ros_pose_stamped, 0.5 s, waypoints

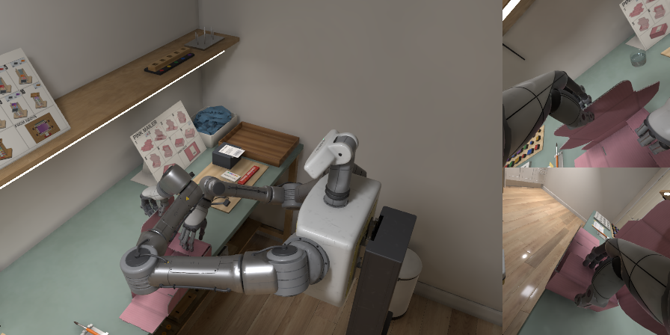R 595 -85 899, 1 14 -99, 4 99 14, 65, tips 12 10 134, 25 89 135, 7 94 135, -11 92 131. L 678 20 1103, 2 0 -100, -100 4 -2, 5, tips 17 -38 134, 26 -60 135, 7 -59 136, -11 -57 131. Base. Camera -159 971 2171, 36 -73 -58, -89 -46 2
right_pose: {position: {x: 0.5953, y: -0.0852, z: 0.8993}, orientation: {x: 0.020, y: 0.997, z: 0.071, w: 0.002}}
right_gripper: {position: 0.0647}
right_thumb: {thumb_x: 0.0120, thumb_y: 0.0104, thumb_z: 0.1337}
right_index: {index_x: 0.0251, index_y: 0.0890, index_z: 0.1351}
right_middle: {middle_x: 0.0068, middle_y: 0.0935, middle_z: 0.1350}
right_ring: {ring_x: -0.0112, ring_y: 0.0924, ring_z: 0.1314}
left_pose: {position: {x: 0.6782, y: 0.0202, z: 1.1030}, orientation: {x: -0.693, y: 0.720, z: -0.005, w: 0.007}}
left_gripper: {position: 0.0046}
left_thumb: {thumb_x: 0.0166, thumb_y: -0.0384, thumb_z: 0.1338}
left_index: {index_x: 0.0264, index_y: -0.0597, index_z: 0.1355}
left_middle: {middle_x: 0.0067, middle_y: -0.0587, middle_z: 0.1356}
left_ring: {ring_x: -0.0110, ring_y: -0.0574, ring_z: 0.1307}
base: {forward: 0.0000, left: 0.0000, turn_left: 0.000}

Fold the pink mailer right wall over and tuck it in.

right_pose: {position: {x: 0.5961, y: -0.0920, z: 0.8637}, orientation: {x: 0.020, y: 1.000, z: 0.018, w: 0.001}}
right_gripper: {position: 0.0511}
right_thumb: {thumb_x: 0.0138, thumb_y: 0.0189, thumb_z: 0.1337}
right_index: {index_x: 0.0250, index_y: 0.0863, index_z: 0.1350}
right_middle: {middle_x: 0.0066, middle_y: 0.0838, middle_z: 0.1350}
right_ring: {ring_x: -0.0111, ring_y: 0.0825, ring_z: 0.1314}
left_pose: {position: {x: 0.6747, y: 0.0200, z: 1.1030}, orientation: {x: -0.693, y: 0.721, z: -0.005, w: 0.007}}
left_gripper: {position: 0.0351}
left_thumb: {thumb_x: 0.0145, thumb_y: -0.0251, thumb_z: 0.1339}
left_index: {index_x: 0.0251, index_y: -0.0758, index_z: 0.1352}
left_middle: {middle_x: 0.0067, middle_y: -0.0755, middle_z: 0.1352}
left_ring: {ring_x: -0.0110, ring_y: -0.0749, ring_z: 0.1312}
